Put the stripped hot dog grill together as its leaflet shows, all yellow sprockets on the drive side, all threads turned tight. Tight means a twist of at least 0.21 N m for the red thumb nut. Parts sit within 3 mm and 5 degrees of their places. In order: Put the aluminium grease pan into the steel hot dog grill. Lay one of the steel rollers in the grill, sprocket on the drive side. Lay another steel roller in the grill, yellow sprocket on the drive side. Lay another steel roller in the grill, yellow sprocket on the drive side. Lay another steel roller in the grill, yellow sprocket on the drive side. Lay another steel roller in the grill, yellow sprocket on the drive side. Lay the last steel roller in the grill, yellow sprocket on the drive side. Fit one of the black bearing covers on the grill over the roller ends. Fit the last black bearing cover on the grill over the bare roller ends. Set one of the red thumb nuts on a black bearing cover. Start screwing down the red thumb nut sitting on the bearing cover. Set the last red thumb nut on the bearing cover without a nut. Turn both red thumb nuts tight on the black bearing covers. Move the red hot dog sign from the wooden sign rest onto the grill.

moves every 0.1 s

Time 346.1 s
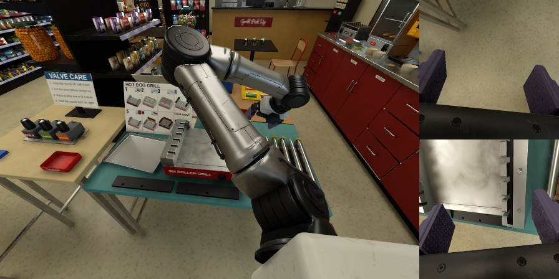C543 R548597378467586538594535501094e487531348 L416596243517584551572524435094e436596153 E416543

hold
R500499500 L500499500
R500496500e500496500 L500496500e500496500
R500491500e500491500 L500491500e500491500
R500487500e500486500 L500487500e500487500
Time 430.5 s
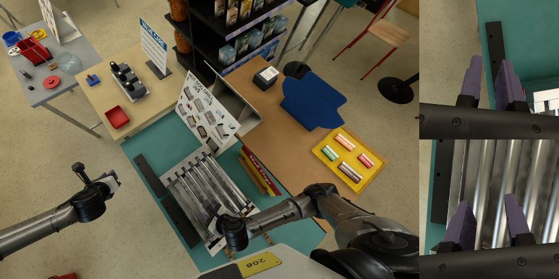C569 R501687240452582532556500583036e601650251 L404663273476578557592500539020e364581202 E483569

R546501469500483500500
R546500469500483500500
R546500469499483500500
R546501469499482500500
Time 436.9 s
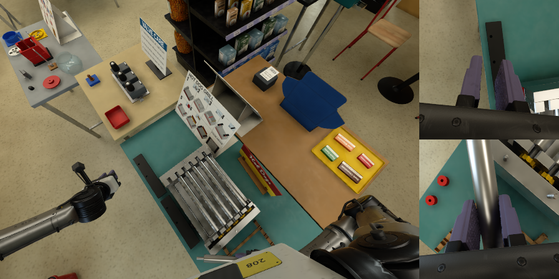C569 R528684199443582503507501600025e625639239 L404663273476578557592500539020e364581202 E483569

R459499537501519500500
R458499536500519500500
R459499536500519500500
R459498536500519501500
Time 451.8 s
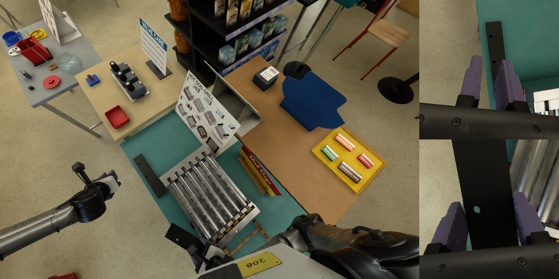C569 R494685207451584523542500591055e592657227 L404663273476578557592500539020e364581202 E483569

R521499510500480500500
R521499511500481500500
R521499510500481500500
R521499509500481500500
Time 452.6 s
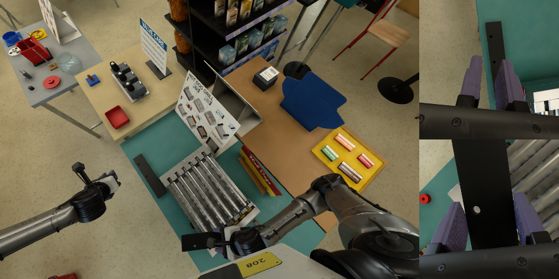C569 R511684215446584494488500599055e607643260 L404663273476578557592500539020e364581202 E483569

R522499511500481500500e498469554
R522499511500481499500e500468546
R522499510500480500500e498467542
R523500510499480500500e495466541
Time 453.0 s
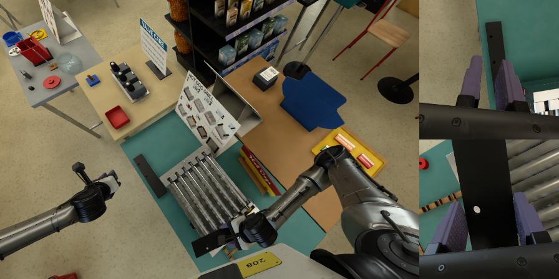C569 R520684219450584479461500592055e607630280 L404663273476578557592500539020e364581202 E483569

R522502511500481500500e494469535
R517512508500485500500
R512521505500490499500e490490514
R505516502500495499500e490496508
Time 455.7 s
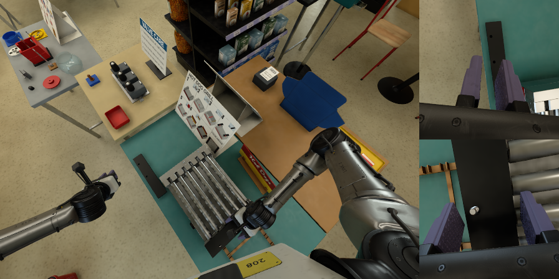C569 R529698223457584466437500578068e601623290 L404663273476578557592500539020e364581202 E483569

R500489503500502500500 L507510501499498500540
R502470508500504500500 L520528501498495499540
R506465517501509500500 L530541503498492498540
R508475526501515501500 L533546503498491498540
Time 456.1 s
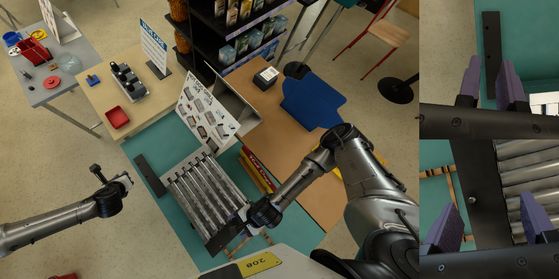C569 R530687228454584471445499583068e607618291 L412676274473580553588499547026e368589212 E483569

R508487530500518501500 L528547501498491499540
R509492532500519501500 L522550500497492499538e525537528
R509493532501520502500 L514552500498493499500e524534521
R510493532501520502500 L506554500498493499500e523533514
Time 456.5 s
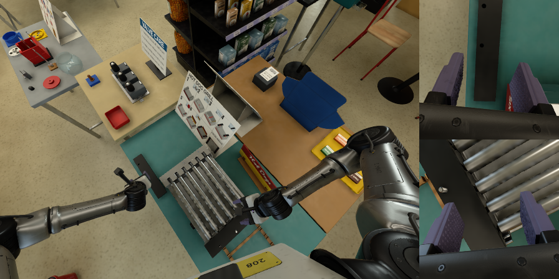C569 R534683241446583485471498596068e622611286 L421697274468582547582499557062e378605224 E483569

R510492532501519501500 L501555498498494499500e523532509
R509492533501519501500 L500554499498494499500
R510492533501519501500 L500542499499496499500
R511492532501519501500 L500521499
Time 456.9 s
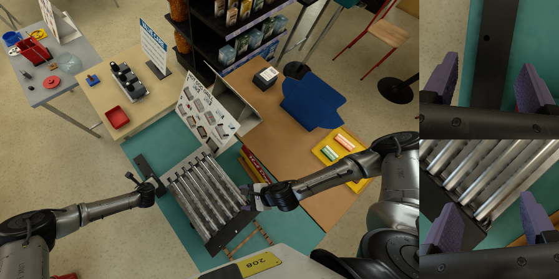C569 R538680255443582502498497600068e632605280 L421718274466584543578500563068e387618227 E483569

R510492532501519501500
R509492533501520501500
R510492533500519501500
R511492533500519501500
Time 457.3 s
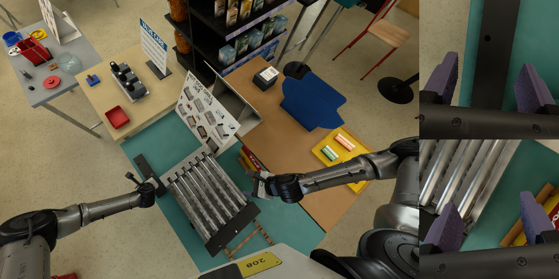C569 R543677269445582518526497596068e638601275 L421718274466584543578500562068e388619227 E483569

R511493534501519501500
R511493533501519501500
R511492532500519501500
R512492532500520500500
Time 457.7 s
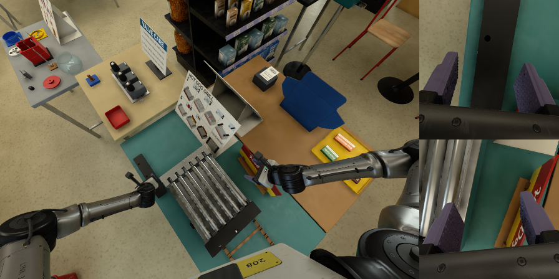C569 R547673283451581533552497585068e641597273 L421718274466584543578500562068e388619227 E483569

R512492533501520500500
R511492533501519501500
R511492533501519501500
R512492533500519501500
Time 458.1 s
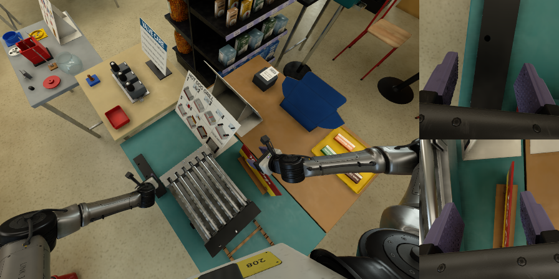C569 R552670297462580546574497567068e642595273 L421718274466584543578500562068e388619227 E483569

R512492532500519501500
R513491532501519501500
R512491533501519501500
R512492532500519501500
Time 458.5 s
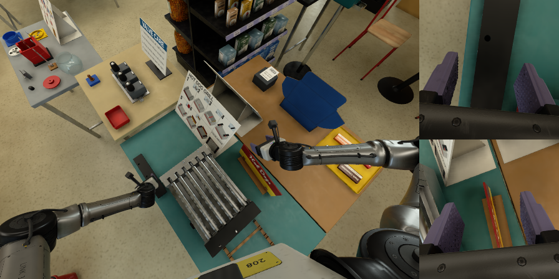C569 R557666311475579555590498544068e642594274 L421718274466584543578500562068e388619227 E483569

R512492532500519502500
R512492532501519502500
R510494525501515501500
R505497512500508500500
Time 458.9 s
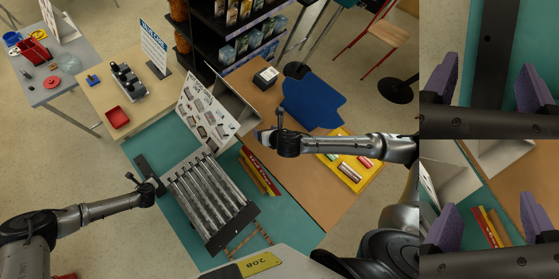C569 R562664323487579560598500521068e640594276 L420718274466584543578500562068e388619227 E483569

hold
hold
hold
L498515511499499500500
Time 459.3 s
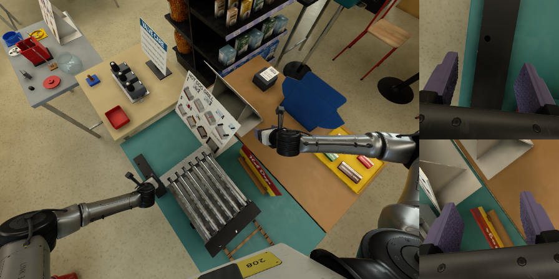C569 R562663323488579560598500520068e640594277 L420718274466584543578500563068e388619227 E483569

L496529521
L496530522
L495523514
L493518509
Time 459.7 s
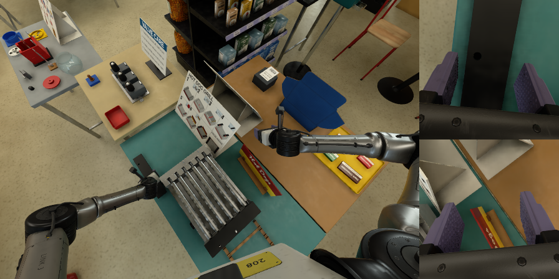C569 R562663323488579560598500520068e640594277 L418729281466584542577500563068e396625231 E483569

L494515508500500500460
L496509505500500500460
L499504502500500500460
L499501500500500500460
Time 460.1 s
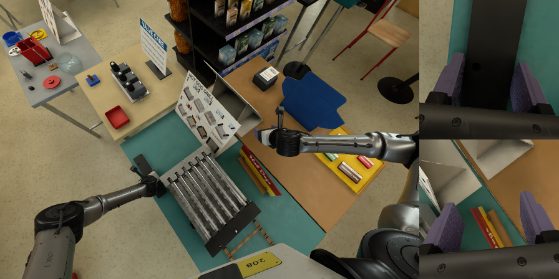C569 R562663323487579560598500520068e640594277 L417733284466584542578500563056e399627232 E483569

L500500500500500500460
L500500500500500500490
L500500500500500500490
L500500500500500500490
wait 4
L493479495
L488457490e465469493
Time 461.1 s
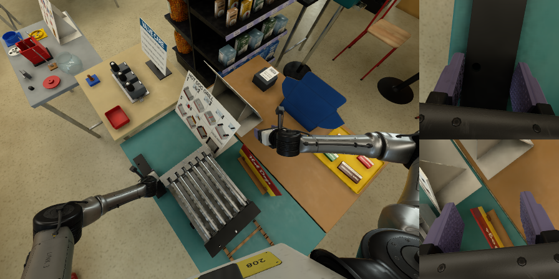C569 R562663323487579560598500520068e640594277 L417733283466584542578500563055e396625231 E483569

L487445492e462462493
L495444498e469464494
L501443501e474465494
L501443501e477466494
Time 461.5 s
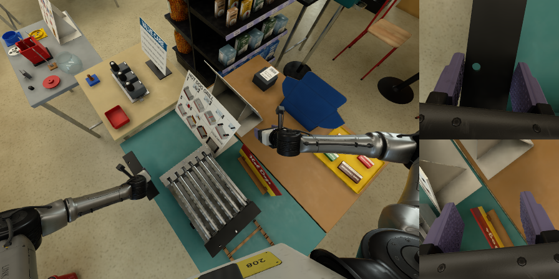C569 R562663323487579560598500520068e640594277 L413710281466584542578500563055e382609228 E483569

R499500500 L504445502500504500500
L511451503500509500500
L518466505501514500500
L523481506501518500500
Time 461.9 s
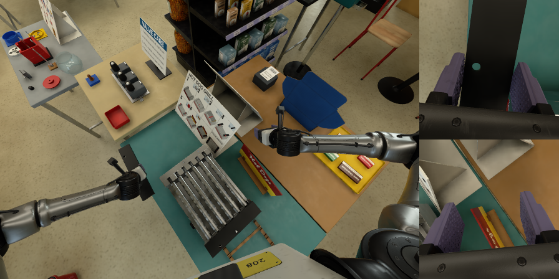C569 R562663323487579560598500520068e640594277 L416688281470584545583500556055e376598226 E483569

L525492506500519500500
L526496507500519500500
L526498506500519500500
L526498505500520500500
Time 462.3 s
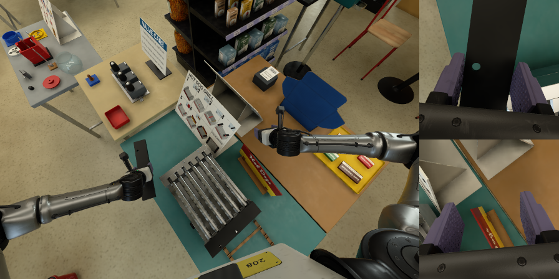C569 R562663323487579560598500520068e640594277 L427685284483584551595500531055e377597230 E483569

L525498505500520500500
L525499505500519500500e507494515
L526499505500519500500
L526498506500519500500e506499510
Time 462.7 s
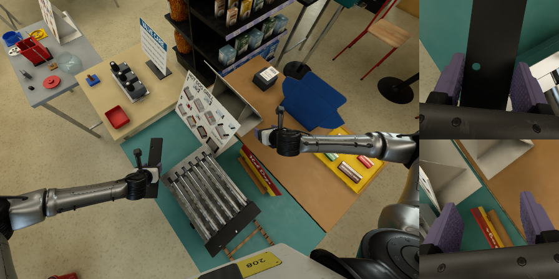C569 R562663323487579560598500520068e640594277 L439685287500584554600500499055e380595236 E483569

L525499505500519499500e505503506
L525499504500519499500e506500509
L525498504501520500500
L525498504501520500500
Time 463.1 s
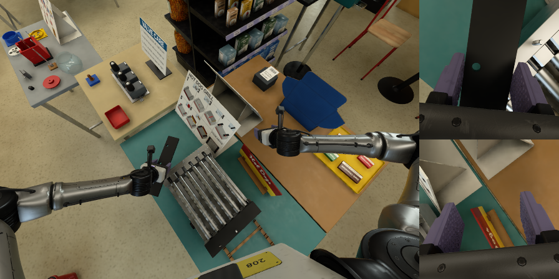C569 R562663323487579560598500520068e640594277 L450684289516584552596500470055e383595241 E483569

L525498504500519500500
L526498504499519500500e512495517
L525498505500519500500e512497515
L525499504500519500500
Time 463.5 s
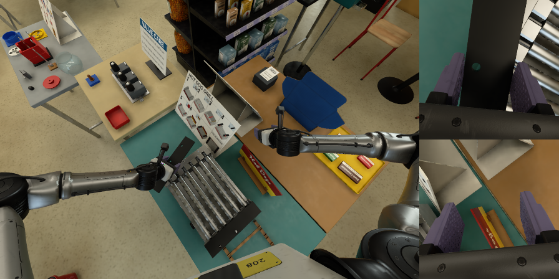C569 R562663323488579560598500520068e640594277 L461684290530584545583500445055e388593248 E483569

L525499503500519500500
L524501504500519500500
L518511502500515499500
L512520501500510499500
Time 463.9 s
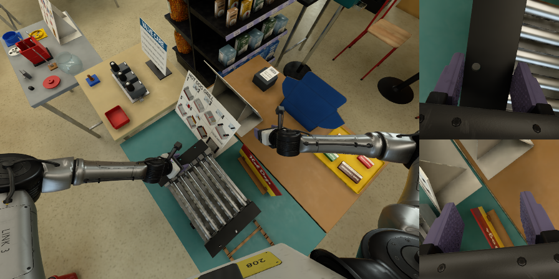C569 R562663323488579560598500520068e640594277 L471686292541584536566500425055e396589257 E483569

L506516500
L502506500
hold
hold
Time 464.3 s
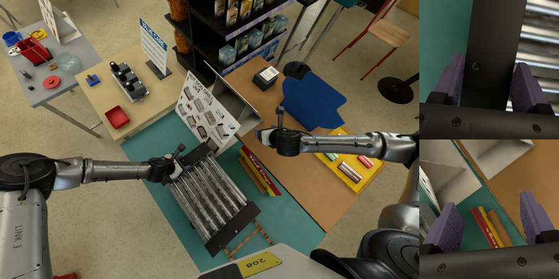C569 R562663323487579560598500520068e640594277 L472690292543584534563500422055e399592258 E483569

L500502500500500501500
L499504500
L499506500499500501500
L499507500
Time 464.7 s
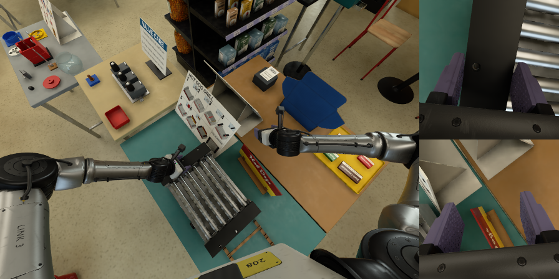C569 R562663323487579560598500520068e640594277 L472692292542585534563500422055e400593259 E483569

L501508500
L500509500
L500509500
L499508500
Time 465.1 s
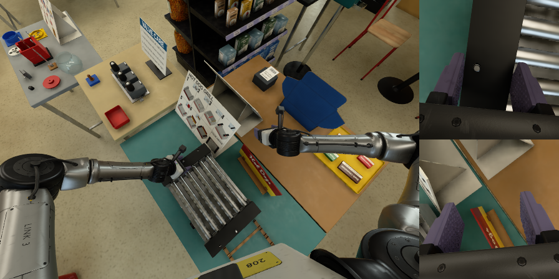C569 R562663323488579560598500520068e640594277 L472695292541585533563500422055e401596259 E483569

L500506500
hold
hold
hold
L500500500500500501513
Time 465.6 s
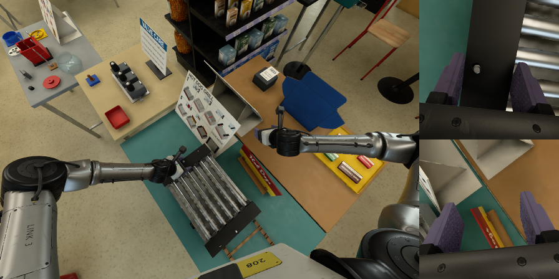C569 R562663323487579560598500520068e640594277 L472697292542584534563500422055e401598258 E483569

hold
hold
L500500500499500500500
hold
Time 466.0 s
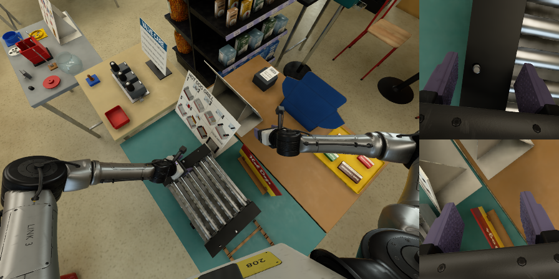C569 R562663323487579560598500520068e640594277 L472697292541584534563500422068e401598258 E483569

hold
L500489500
L500469500
L499454501
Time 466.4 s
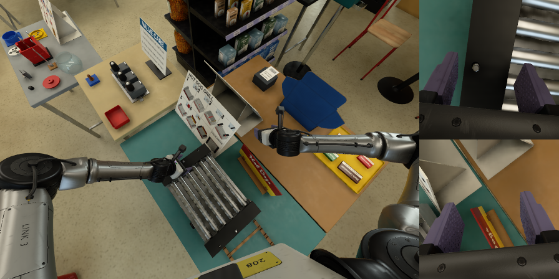C569 R562663323487579560598500520068e640594277 L472691292542584534563500422068e400592259 E483569

L499450500e490459504
L500462500
L500482500
L501496500
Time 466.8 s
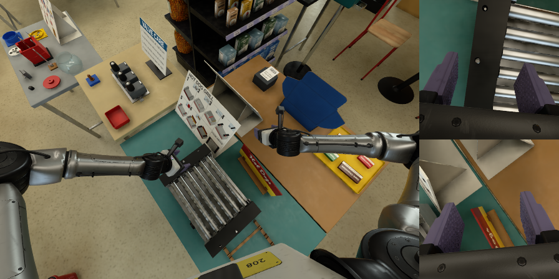C569 R562663323487579560598500520068e640594277 L472676292541585534563500422068e397579260 E483569

hold
hold
B499501497
B497506487
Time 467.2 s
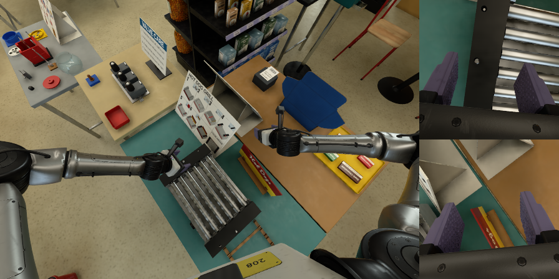C569 R562663323487579560598500520068e640594276 L472676292542585533563500422068e397579260 E483569

B495513473
B492520460
B489525448
L500500499 B486530438
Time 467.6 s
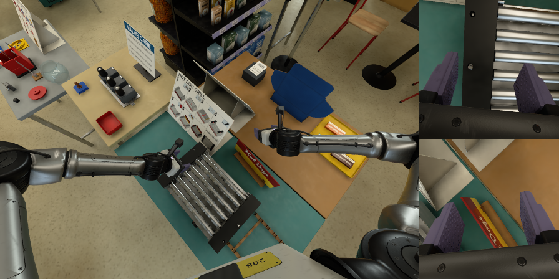C569 R562663323487579560598500520068e640594277 L472676292542585533563500422068e397579260 E483569

B483533430
B480534425
B478534424
B476532425
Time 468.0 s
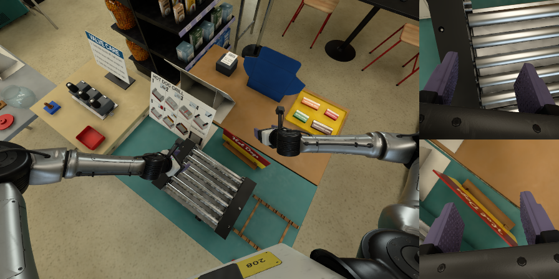C569 R562663323487579560598500520068e641594271 L472676292542585533563500422068e398579262 E483569

B475528429
B477524436
B480520445
B483515456
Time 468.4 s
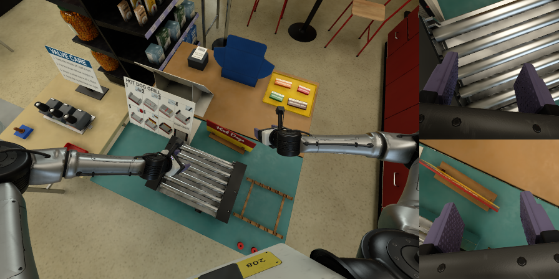C569 R562663323487579560598500520068e640594277 L472676292542585533563500422068e397579261 E483569

B487510469
B493505484
hold
hold
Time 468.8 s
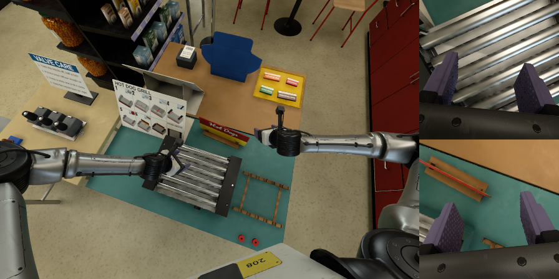C569 R562663322487579560598500520068e640594277 L472676292542585533563500422068e397579261 E483569

hold
hold
hold
L514503483497494501477
